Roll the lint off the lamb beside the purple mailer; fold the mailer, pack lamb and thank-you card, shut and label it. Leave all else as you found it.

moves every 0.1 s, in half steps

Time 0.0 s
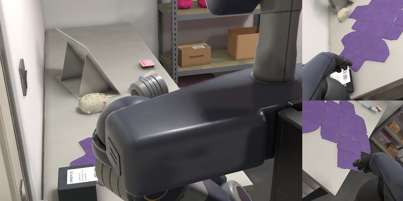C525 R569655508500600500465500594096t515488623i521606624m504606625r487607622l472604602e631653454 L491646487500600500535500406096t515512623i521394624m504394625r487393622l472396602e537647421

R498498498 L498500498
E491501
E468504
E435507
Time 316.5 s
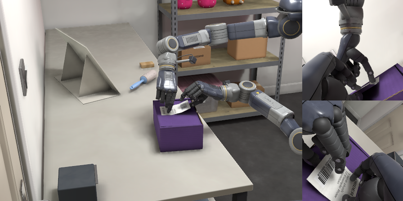C525 R513673604485599498510500400017t515524624i515569625m506543574r490540566l479539560e570626684 L529669606419557489557582506011t515473624i515438626m507456572r490460564l479461558e628683549

Lt500499500m500500502r500500502
Rt503500500 Ll500500501
L502500500t500498500
Ri500502500 L506498501t500497500
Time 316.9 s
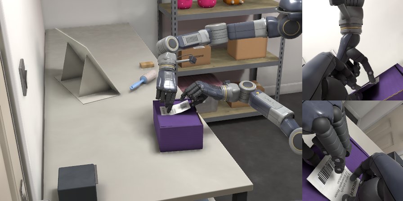C525 R513673604485599498510500400016t515525625i515569626m506543574r490540566l479539560e569626684 L530669606419557489557582506010t515472624i515438626m507456574r490460566l479461559e628683549

L510498501
Rt503500500i500503500 L514498501t500498500
L520498502t500498500
L524496502500500500500
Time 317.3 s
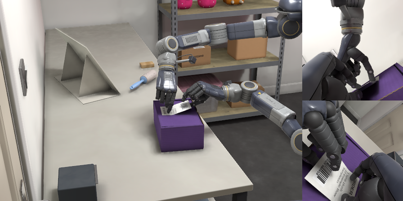C525 R513673604486599498510500400017t518525624i515570625m506543574r490540566l479539560e569626684 L532670606419557488557582506007t516469625i515438626m507456574r490460566l478461560e630684549

Rt500499500 L526496503
Rt498500500i499500500 L528496505
Rt496506499i500493499m500500499r500500499l500500499 L524496504t499500499
Rt496512497i501487497m501500497r500500497l500500497 L516496504
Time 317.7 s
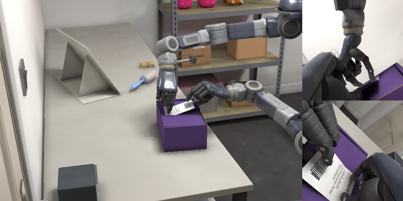C525 R513673604486599498510500400012t518528623i515568625m506543574r490540566l479539559e569626684 L536669607419557488557582506006t515468625i515438626m507456574r490460566l478461560e633685550

Rt498516496i503483495
Rt499510498i502488497m500500497r500500497
Rt500501500i501497500m500500497r500500497l501500498
Rt499495502i499505502m500500497l501501498
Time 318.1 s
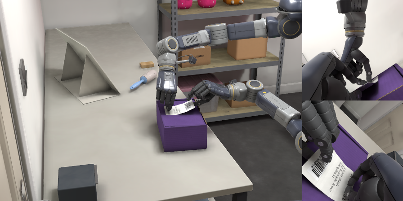C525 R513674604486599498509500400000t516539621i517555622m506543570r490540562l479540556e570626684 L536669607419558488557582506006t515468624i515438626m507456574r490460566l478461560e634685550

Rt499482504i498515504m500500502r500500502l500500502
Rt498479504i497518504m500500505r500499503 L502500498
Rt498477504i497519504l500500503 L530514501500502496500
Rt499481503i497517503r500500502l500500502 L566530504503504490500
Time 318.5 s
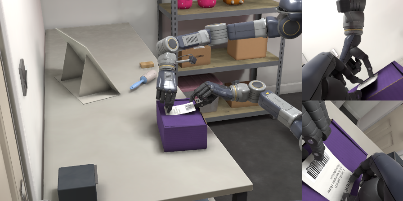C525 R513673604486599498510499400015t514525624i515567625m507543574r490539564l479540558e570626684 L541671607420559489559580505006t515468624i515438626m507456574r490460566l478461560e637686551

R502506504t500485502i498514502e498492500 L574542507505504490500
R502496504e498490498 L564550508505502490500t499505501e650500571
R488492503t499495500i499504500e495494487 L535558507503502492500t499514504e600492550
R472492497t500504499i500499499 L504566504t498524508e533496515
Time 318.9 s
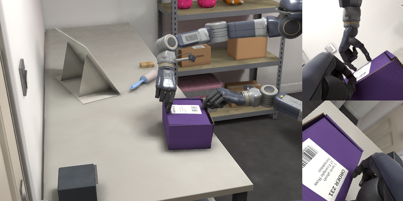C525 R512672604486599498510500400033t515513625i514579627m507543574r490540565l479540559e569624683 L551679608422562492562578507000t516441613i515435626m507456574r490460566l479461560e664687562

R472502495t500517497i502485497m500500499l500500499 L482562502t498535511
R482512496t502532493i504470493m500500497r500501498l500500498 L468556499t499546515
R490518501t504542485i507460485r500500497l500500497 L470554499t499554516i501505499
R494518501t505538482i507465482m500500497l501500497 L480554500499500490500t500562516i501506499
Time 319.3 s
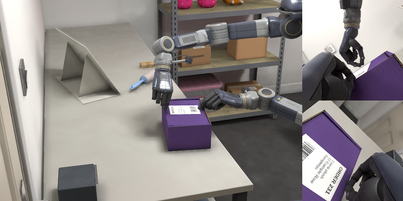C525 R509674604486599498510500400000t517542619i517551620m507543571r490540563l478540557e568624679 L548680607421561493560579507000t517437610i515432627m506455574r490460566l478461560e661687560

R494512501t499483505i498517505m500500502r500500502l500500502 Lt500566515
Rr500500502l500499502 L486554503t502566514
R504506502i498517505 Lt503567514i501505499
R518508504t499485503i498513503m499501502r500500501l500500501
